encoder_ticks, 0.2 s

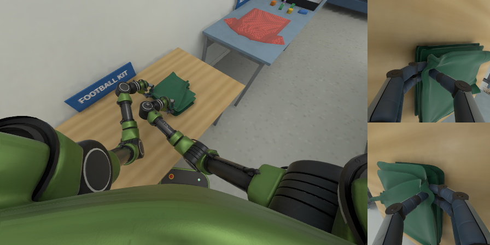R joints -54 30 69 -68 -92 -99, 552 140 72, 39 -27 -88, -73 49 -47, 0, tips 0 -8 142, 12 7 145, -12 6 145. L joints 22 17 89 58 -68 117, 670 305 71, 39 -26 -88, 70 -53 47, 0, tips 0 7 142, 12 -10 145, -12 -11 144. Torso joints 568. Base. Camera 97 9 773, 45 5 -89, 11 -99 0
1435,2387,2830,1274,1006,924,0,0,-8,142,12,7,145,-12,6,145,2295,2239,3057,2706,1279,3378,0,0,7,142,12,-10,145,-12,-11,144,568,0,0,2048

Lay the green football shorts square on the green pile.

1433,2389,2826,1274,1005,926,0,0,17,127,12,-13,134,-12,-14,134,2297,2238,3058,2706,1277,3377,0,0,-15,129,12,9,135,-12,7,136,568,0,0,2048
